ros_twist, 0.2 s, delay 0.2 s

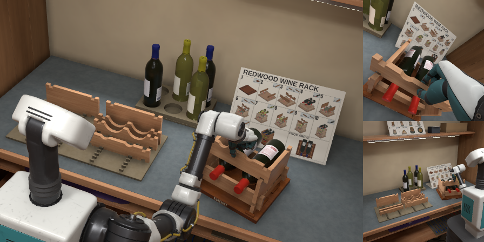R 639 -308 219, 7 -2 -100, 96 -28 7, 2, tips 15 34 124, 16 58 126, 6 44 66, -10 40 59, -21 39 55. Base. Camera -601 -452 1262, 77 21 -61, 34 -94 10

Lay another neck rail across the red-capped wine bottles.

twist: {linear: {x: -0.001, y: 0.002, z: -0.026}, angular: {x: 0.00, y: 0.00, z: 0.00}}
gripper: {position: 0.000}
thumb: {thumb_x: 0.000, thumb_y: 0.000, thumb_z: 0.000}
index: {index_x: 0.000, index_y: 0.000, index_z: 0.000}
middle: {middle_x: 0.000, middle_y: 0.000, middle_z: 0.000}
ring: {ring_x: 0.000, ring_y: 0.000, ring_z: 0.000}
little: {little_x: 0.000, little_y: 0.000, little_z: 0.000}
cmd_vel: {linear: {x: 0.000, y: 0.000}, angular: {z: 0.00}}
